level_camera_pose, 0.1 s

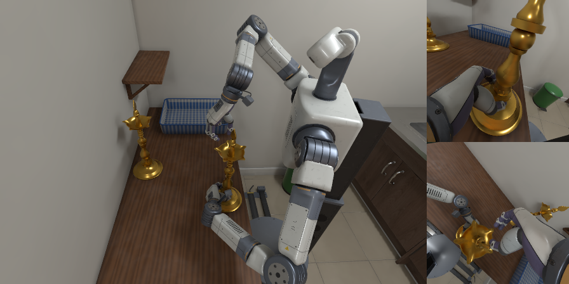R 57 525 670, 26 96 9, -91 28 -30, 33, tips 17 26 124, 23 73 125, 7 74 125, -10 40 66, -22 39 59. L 92 871 665, 61 64 47, 54 10 -84, 40, tips 15 -20 124, 23 -79 125, 7 -72 125, -10 -43 56, -22 -42 51. Base. Camera 1721, 2 64 76, 100 -4 0
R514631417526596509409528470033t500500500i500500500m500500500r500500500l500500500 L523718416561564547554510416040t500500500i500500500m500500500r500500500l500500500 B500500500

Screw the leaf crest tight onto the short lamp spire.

R517631418526596509409528470036t496496500l501500499 L523718416561564546554508416026t507468490i498518496m499516495r500501500l501501501
